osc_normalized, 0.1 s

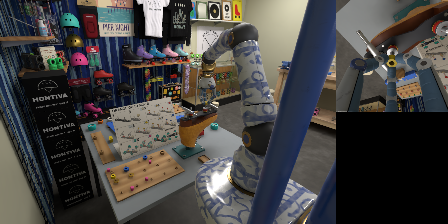R 521 -212 1062, 1 -5 -100, 86 51 -2, 17, tips 0 -15 147, 14 8 146, -15 9 147. Base. Camera -185 500 1424, 77 -49 -40, -53 -85 0

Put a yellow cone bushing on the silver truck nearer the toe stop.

[0.000, 0.000, -0.027, 0.000, 0.000, 0.000, 0.98, 0.000, 0.000, 0.000, 0.000, 0.000, 0.000, 0.000, 0.000, 0.000, 0.000, 0.000, 0.000]
